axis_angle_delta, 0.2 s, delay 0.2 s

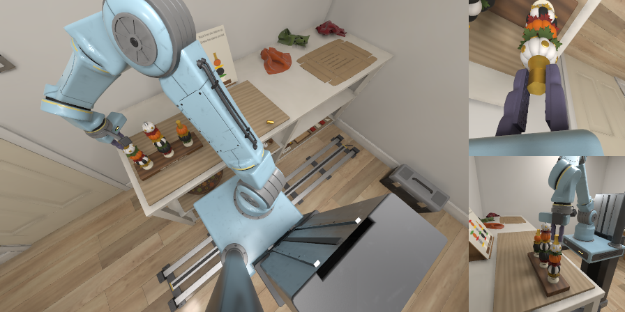R 463 305 227, 0 0 -100, -66 75 0, 17. Camera -8 147 701, 37 -27 -89, -58 -81 0

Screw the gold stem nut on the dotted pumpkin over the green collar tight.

position: 0.7 0.2 -0.1; rotation: 0.00 0.00 -1.00 52.3; gripper: 1.0
